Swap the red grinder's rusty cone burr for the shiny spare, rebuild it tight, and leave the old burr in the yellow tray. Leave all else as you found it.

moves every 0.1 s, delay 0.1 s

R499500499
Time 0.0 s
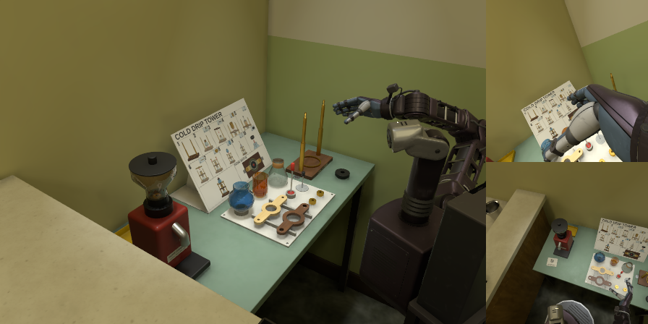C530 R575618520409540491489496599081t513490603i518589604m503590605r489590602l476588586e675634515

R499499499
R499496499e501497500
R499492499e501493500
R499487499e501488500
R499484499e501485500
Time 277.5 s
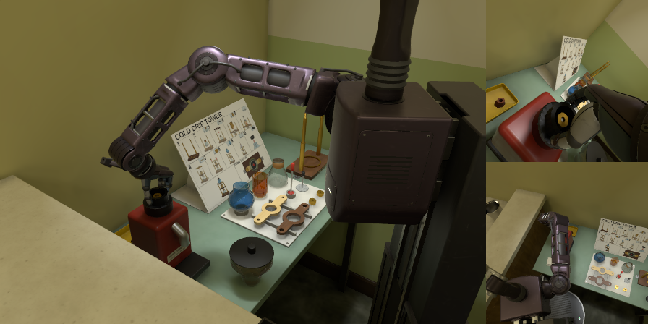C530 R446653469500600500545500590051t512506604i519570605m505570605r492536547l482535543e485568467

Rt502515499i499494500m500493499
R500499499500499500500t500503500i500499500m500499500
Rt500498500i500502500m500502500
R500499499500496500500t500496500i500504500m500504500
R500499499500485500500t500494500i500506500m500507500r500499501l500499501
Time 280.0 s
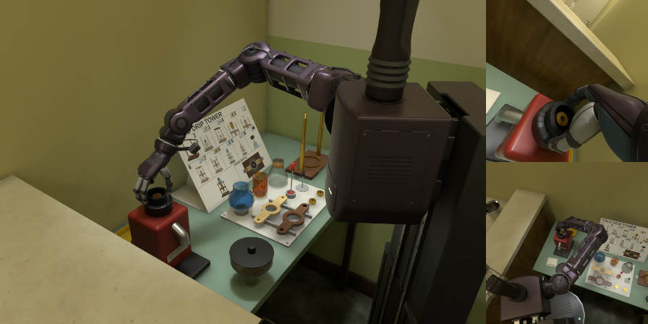C530 R445653469501600500429501429064t513501605i519577605m505578605r492534556l482533550e514578510

R501499498500452500500
R501499498499444500500e470519472
R500500498500442500500
R501500498500452501500
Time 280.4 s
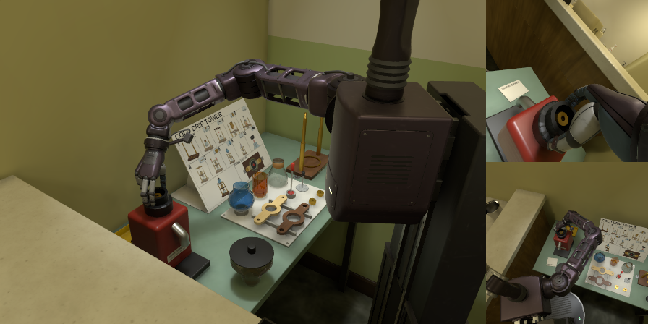C530 R445652469500600500482500402064t513501605i519577605m505578605r492534556l482533550e507587505

R502500498500468500500e479502473
R502499499500480500500e483491479
R502499499501484500500e481480477
R501500499501486500500e481477473
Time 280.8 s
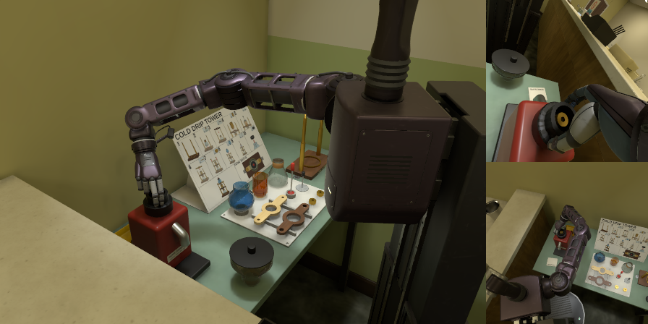C530 R445653468500600499533499405064t513501605i519577605m505578605r492534556l482533550e497588493

R499498500501491500500e487481478
hold
hold
hold
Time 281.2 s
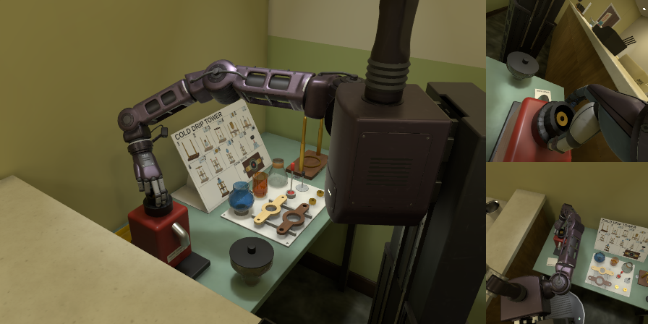C530 R445652468500600500545500411064t513501605i519577605m505578605r492534556l482533550e492582486

hold
hold
hold
R501500498
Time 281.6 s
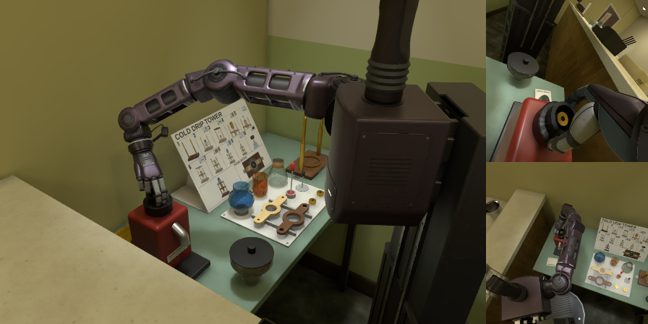C530 R445652469500600500545499410064t513501605i519577605m505578605r492534556l482533550e492581486

R501501498
hold
hold
hold
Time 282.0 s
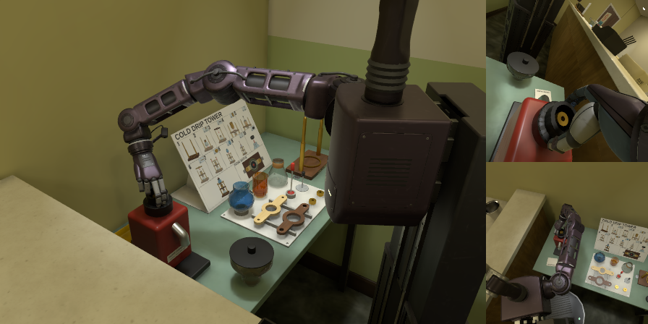C530 R445653468500600500545499410064t513501605i519577605m505578605r492534556l482533550e492582486

R501498499t500505500i500495500m500495500
R501498499500501501500
Rt500505500i501495500m500495500
R502499499500502500500t500505500i501495500m500495500
Rt499500500i500499500m500495500
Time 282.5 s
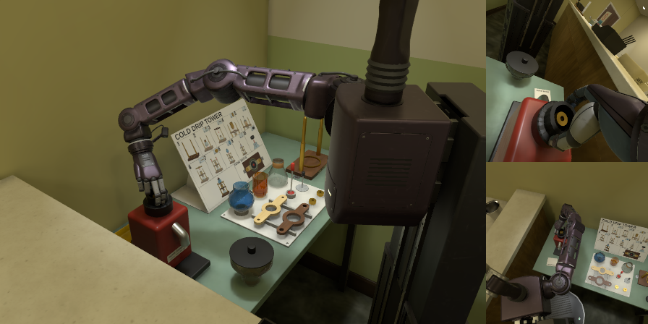C530 R445652468500600499544500410055t513505604i520573605m505573605r492534556l482533550e492581486

R501500499500504500500i500501500m500498500
R501500500501515500500t501509500i499496500m500497499r500500499
R502500500501528500500t502519499i499491500m500493499r500500497l501500498
R502500500500542500500t503525497i499488499m500489498
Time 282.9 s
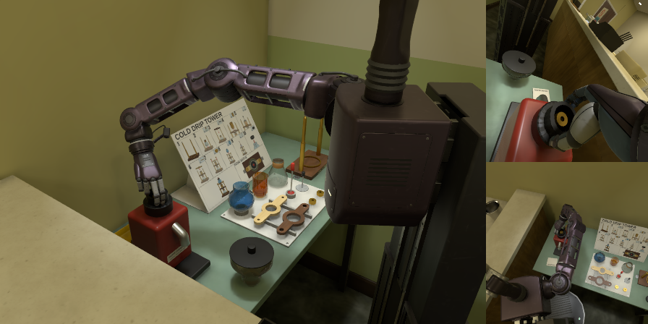C530 R445653468500600500536500407054t512505604i520572605m505571606r492534555l482533550e493580488

R502500500500551500500e541505550
R502499499500557500500t504524497i499488499m500488498r500500498l500500498
R501498500500556501500r500500498e537503536
R501499498500543501500i499487499r500500498l500500498
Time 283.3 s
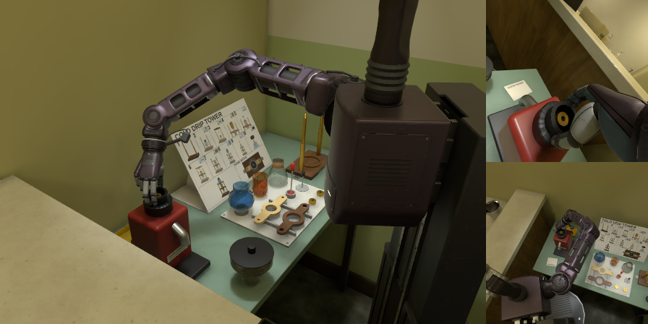C530 R445653469501600501472501404051t511507604i520571605m505571605r492534552l482533548e507579505

R501499498499529501500
R501499498500521500500r500500498l501501498
R501499498500518500500
R502499498500518500500
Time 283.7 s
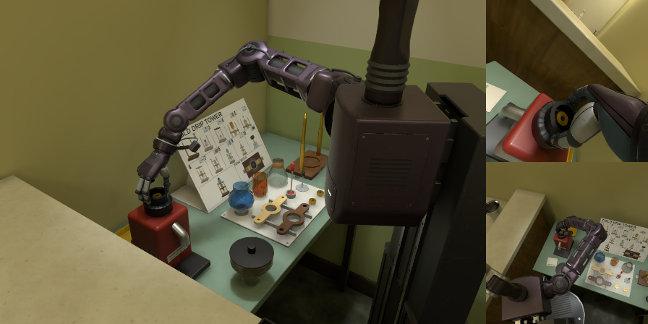C530 R445653469500600500431500428051t512507605i520571605m505571605r492534550l482533545e512574509

R502499498500518500500t504524496r499501498l500500499e494479491
R502499498501518500500
R502499497500517500500e502499502
R502499497500517500500r500501499l500501499
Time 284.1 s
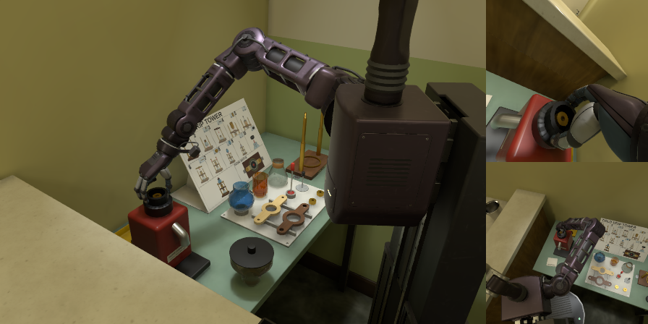C530 R445653469500600500415500447051t512507605i520571605m505571605r492535548l482534544e510566506

R502499498500517500500
R501499498501518501500e509523511
R501499497501518501500t506524497r500501499e509523510
R501499498500521500500e506525507
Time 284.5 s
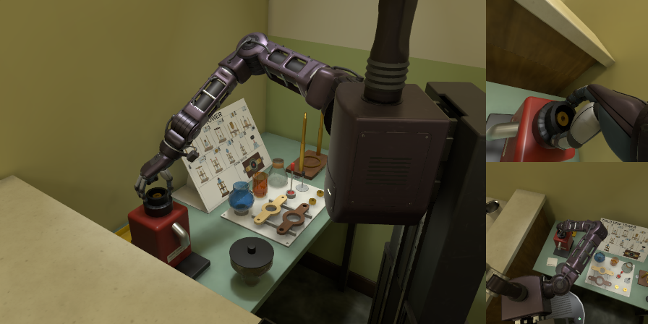C530 R445653469500600500405500467051t511507604i520571605m505571605r492535547l482535543e513572509

R501499498500534500500
R501499498500548500500
R501499497501556500500e476510481
R500499497501558500500e467501472
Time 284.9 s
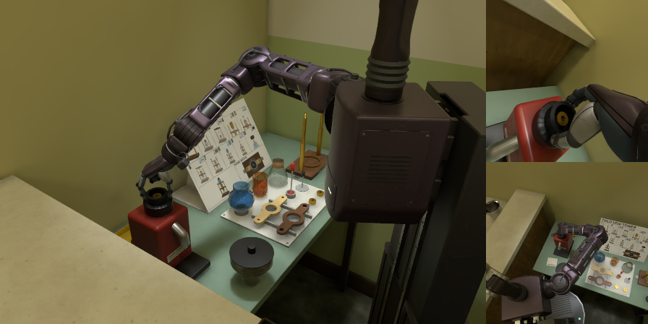C530 R445653469500600499401500511051t512507605i520571605m505571605r492536547l482535543e513580510

R500499497501558500500
R500499497501558500500
R500499497501558500500e460467444
R499499498501558500500e463462437
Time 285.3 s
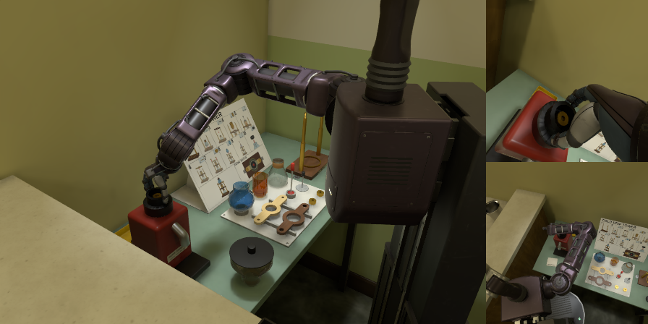C530 R446653469500600499438501578051t512507605i520571605m505571605r492536547l482535543e500580498

R499499498501559500500e471475440
R499499498501556499500e479488447
R499499499501548499500e485495456
R499499499500538500500e491499469
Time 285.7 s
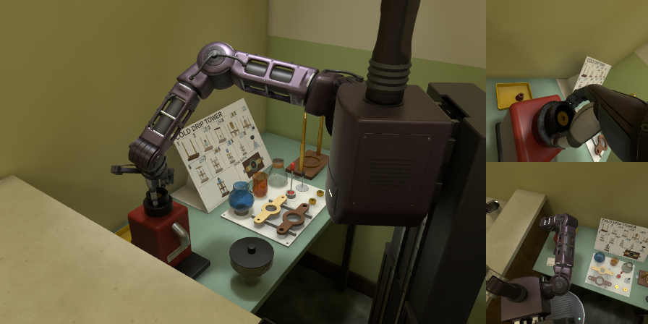C530 R446653469500600500511500599051t513507605i520571605m505570605r492536547l482535543e488569475

R500499499500522501500
hold
hold
Rt505523497i499488499m500489498
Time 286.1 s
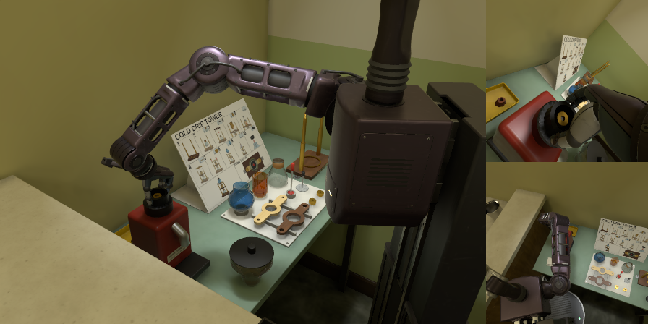C530 R446653468499600500544501590051t513507605i520571605m505570605r492536547l482535543e485569468

R499499499t502511499i499494500m500495499
R499499499500499499500t500499500i500501500m500501500
R499499499500498499500t500498500i500502500m500502500
R499499499500496500500t500496500i500504500m500504500
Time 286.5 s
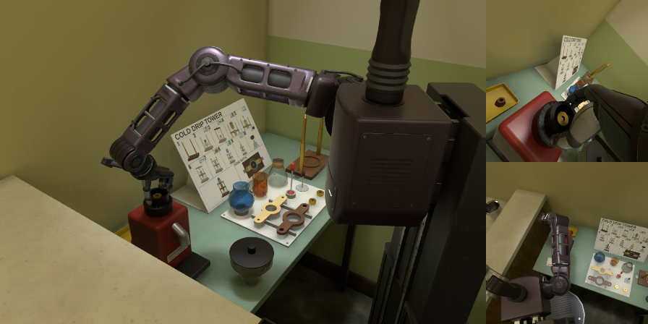C530 R446653468500600500544500590053t513506605i520572605m505571605r492536547l482535543e485569468

R500499499500485500500t500495500i500506500m500506500r500499502l500499501
R501499499500471500500t500496500i500504500r500499503l500499503
R502499499500457500500t500498500m501503500r500497504l501498504
R502499499500448500500r500499505l500499504e512488528
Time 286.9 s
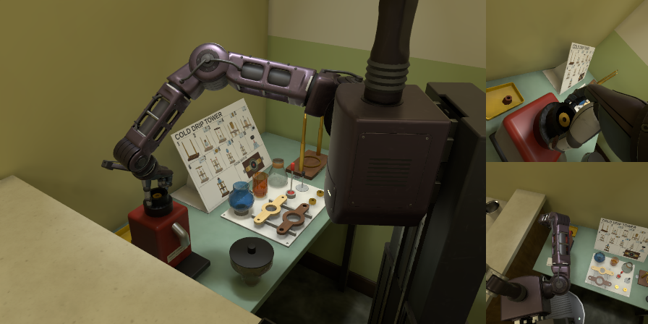C530 R445653469500600500525500597064t512501605i520578605m505577606r492535548l482534544e486566469

R502500498500444499500e517500544
R501500498500443500500r500501503l500500503e523515557
R500500499500442501500t500501500r500500502l500500501e531522563
R500499499499442501500r500500502l500500501e538528563
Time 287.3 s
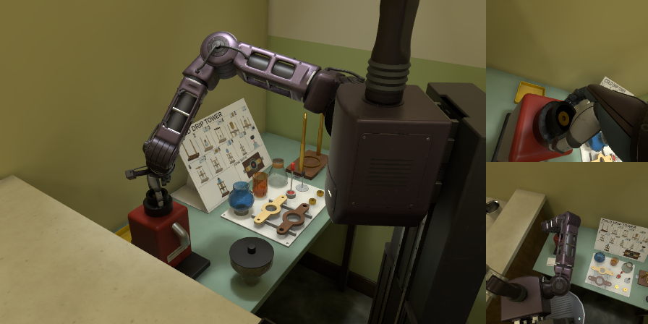C530 R446653468501600500454501589065t512500605i520578605m506578606r492534553l482533548e492565484

R501499499500443501500l500500501e542531557
R501499500500443501500e543529548
R501499501500443501500e536520534
R500500500500444500500
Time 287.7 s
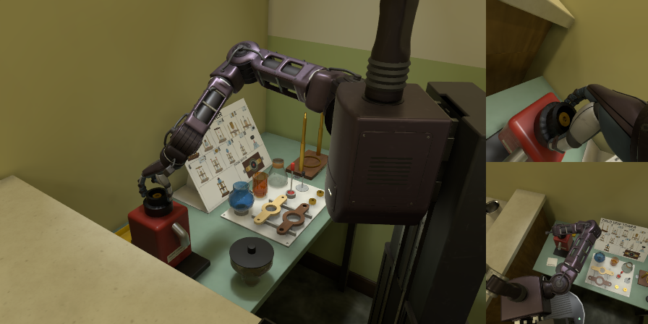C530 R446653468501600500404500529064t512501605i520578605m506578606r492534555l482533550e508576506

R499499500500455500500
R499500500499466500500
R500500500499473500500e499489498
R500499500500475501500e499498499
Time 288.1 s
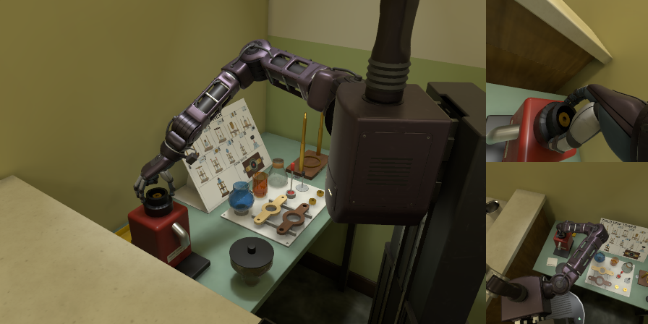C530 R446653468501600500406501466064t512501605i520578605m506578606r492534555l482533550e514574510

R500499500500473501500e504513504
R500499500500470500500
R501500499500468500500
R501500499500466500500
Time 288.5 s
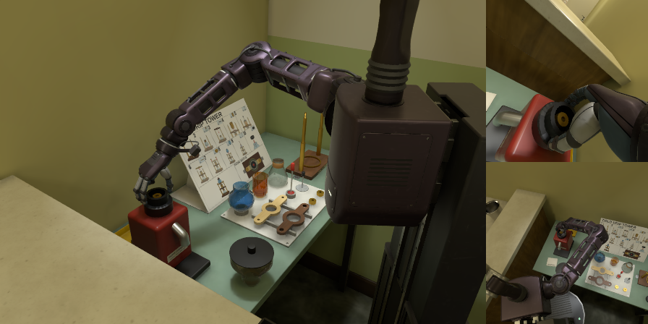C530 R445653469500600500425500434064t512501605i520578605m506578606r492534555l482533550e514578511

R501500498500458500500
R501499498500449500500
R501499498500443501500e467514469
R501499498499444501500
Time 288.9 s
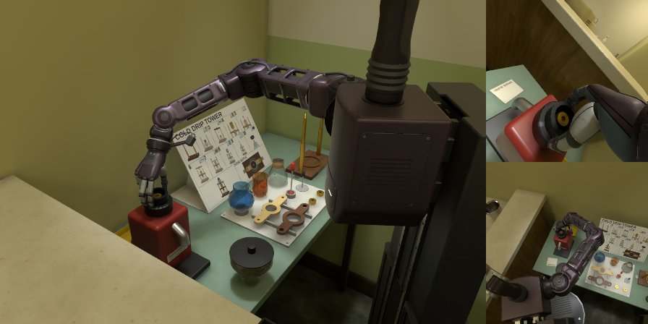C530 R445653469500600500471501404064t512501605i520578605m506578606r492534555l482533550e510588507

R501499498500457500500
R502500498501473499500e478499474
R502500499501483500500e482485479
R502500499501485500500e480477475
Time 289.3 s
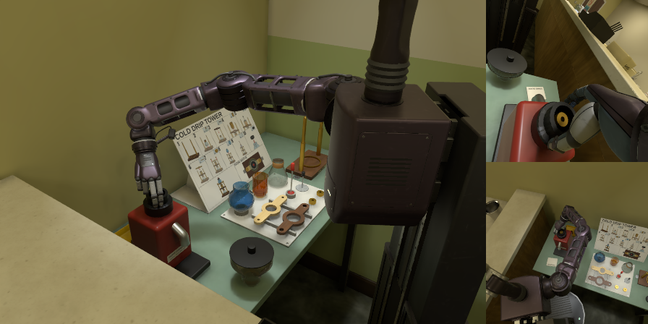C530 R445653468500600499530499404064t512501605i520578605m506578606r492534555l482533550e498590495

R500499500501488501500e482477475
R499498500
hold
hold
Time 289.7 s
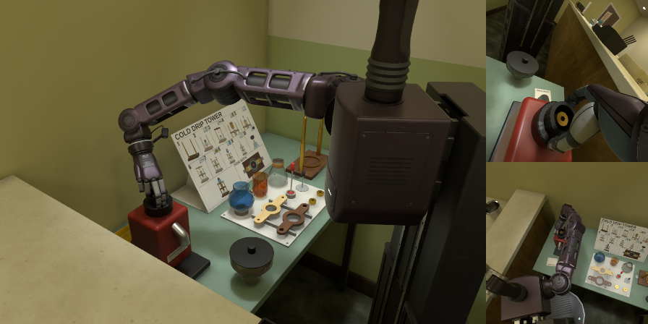C530 R445653468500600500544500410064t512501605i520578605m506578606r492534555l482533550e492582486

hold
hold
Rt500505500i500496500m500495500
R502499499
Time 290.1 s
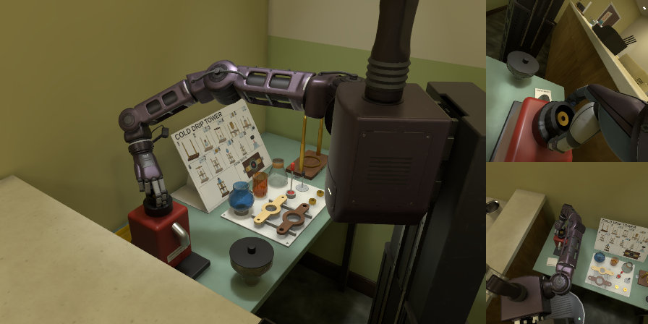C530 R445653469500600500544500410064t512501605i520578605m506578606r492534555l482533550e492582487

R502499499500501500500i500496500m500495500
R502499500500502500500t500504500i500496500m500495500
R501499499500502500500t500504500i500496500m500495500e502504504
R501499499500504500500t501499500i500499500m500500499e505503507
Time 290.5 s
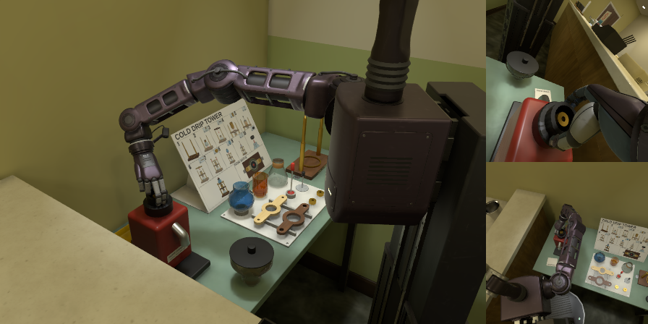C530 R445653469500600500543500410055t512505605i520573605m506572606r492534555l482533550e492582487

R501500499500515500500t501508500i500497500m500496499r500500499e511504518
R501500499500528500500t502518499i499493500m499492499r500500497l501500498e521500530
R502500500500542500500t502525497i499489499m499489498e533503542
R502500500501552500500e538500544
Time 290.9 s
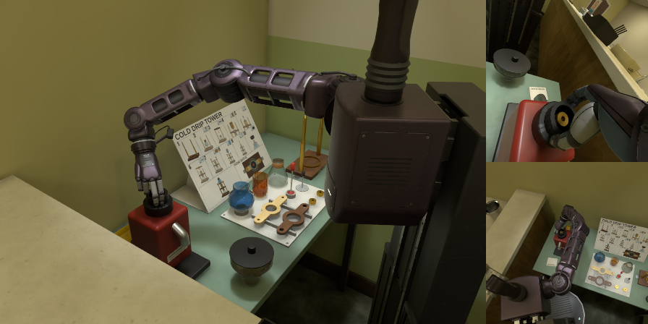C530 R445653468500600500525500403052t512506605i520571605m505571605r492534554l482533549e497583494

R502499500500557500500t503524496i499488499m500488498r500500498l501500498
R501499499500556500500r500500498e531487528
R501499498499543501500r500500498l500500498
R501499498500530501500t504523497r500500498l500500498
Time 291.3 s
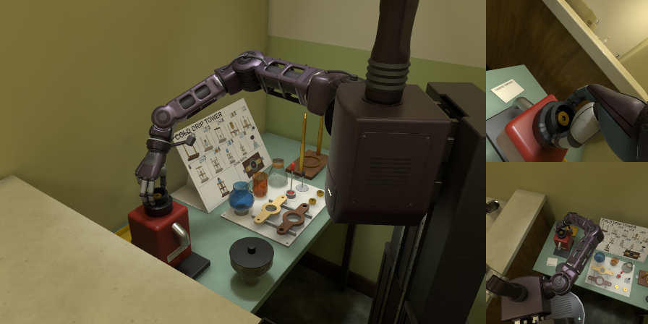C530 R445653469501600501455501411051t511508604i520572605m505571605r492534551l483533547e510581508

R501499498500522500500
R501499498500520500500r500500498l500500498
R501500498500520500500
R502500499500520500500e492475489
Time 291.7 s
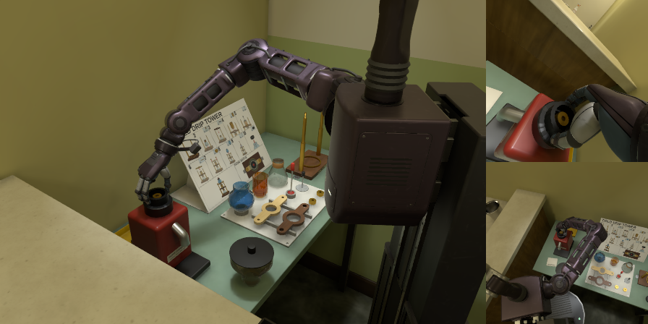C530 R445653469500600500426500433051t512507605i520571605m505570605r492534549l482533545e512573509

R502499498500518499500t503524496r499501499l500501499e497488495
R502500498500517499500
R502500498500518500500
R502499498500518500500e511523513
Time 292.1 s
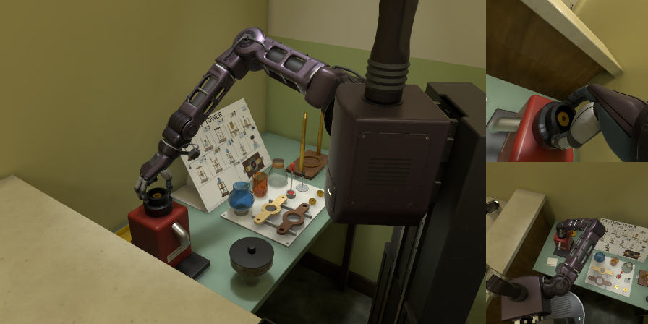C530 R445653469500600500412500453051t511507604i520571605m505571605r491535548l482534543e510567506

R501499499500518500500r500501499l500501499
R501499499500518500500e507523508
R501500498501526500500
R501500499501541500500
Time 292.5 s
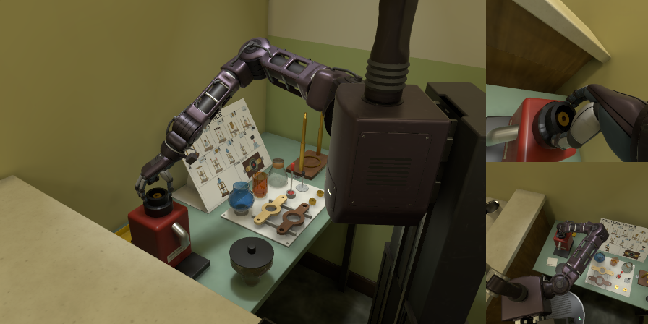C530 R445653469500600500403500475051t511508604i520571605m505571605r491535547l482535543e514575510

R501500499501553500500
R501499498500558500500e474509479
R501500498500558500500
R501500498500558499500
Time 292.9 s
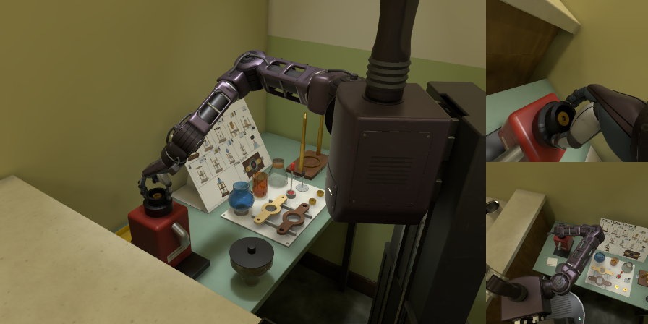C530 R446653469500600500407500538051t511508604i520571605m505571605r491535547l482535542e509581507

R501500498501559499500t505524497r500501500
R501500499501559499500e459458439
R501499499501559499500e465462436
R500499499501559499500e475480443
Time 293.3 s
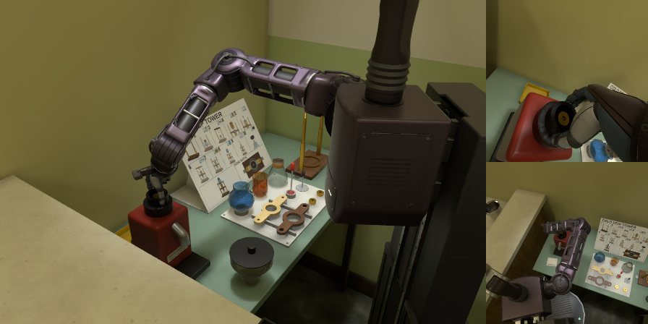C530 R446653469500600500461500592051t512508604i520571605m505571605r492536547l482535542e494574489

R500499499500555499500e482492452
R501499499500546500500e487497461
R501500499500532500500e492501474
R501500499500516500500
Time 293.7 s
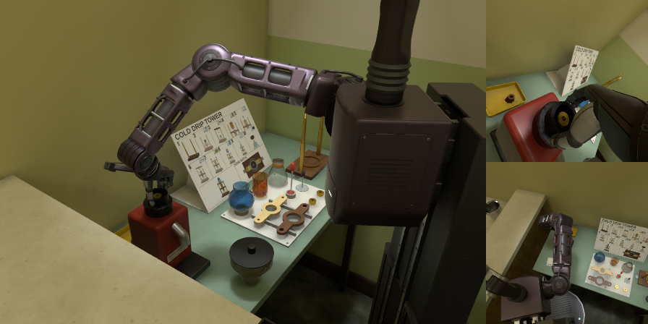C530 R446653469499600500531500595051t512507605i520571605m505570605r492536547l482535542e486569470

hold
hold
Rt503519498i499491500m500492499
R500499499500499499500t501506500i500497500m500497500
Rt500499500i500501500m500501500
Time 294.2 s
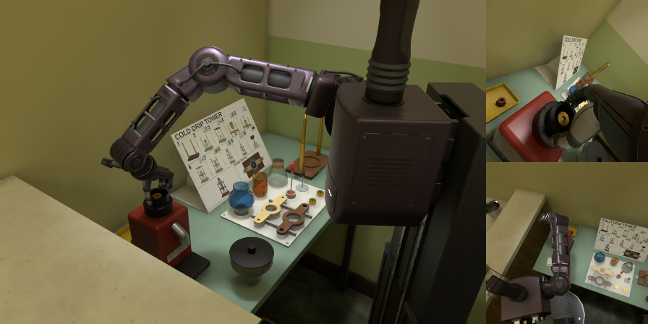C530 R446653469499600500544500590051t512507605i520571605m505570605r492536547l482535542e485569467

R500499499500497499500t500497500i500503500m500503500
R500499498500485500500t500496500i500505500m500505500
R501499498500471500500t501495500i500506500m501506500r500498502l501498502
R502499499500457500500t501497500i500503500r500499503l500498504
